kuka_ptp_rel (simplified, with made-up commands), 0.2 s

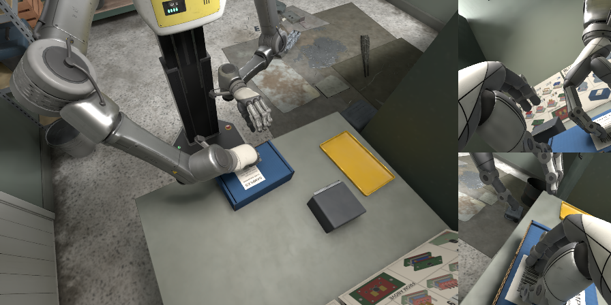R joints 84 36 -126 84 0 30 79, 549 -26 86, -21 5 -98, -3 100 6, 26, tips 15 29 134, 25 72 136, 7 71 135, -12 73 131. L joints 2 22 -61 110 -76 -67 93, 488 61 148, 79 -1 -61, -61 -11 -78, 56, tips 13 -15 134, 25 -87 135, 6 -87 135, -11 -87 131. Torso joints 879. Base. Camera 876 -201 766, -47 19 -86, 43 90 -3

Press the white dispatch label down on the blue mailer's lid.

R: PTP_REL {A1 -0.86, A2 1.16, A3 1.19, A4 2.36, A5 -1.29, A6 -4.41, A7 -1.41}
R: GRIP(26.1)
L: PTP_REL {A1 0.06, A2 -0.03, A3 0.04, A4 -0.07, A5 0.09, A6 0.03, A7 -0.01}
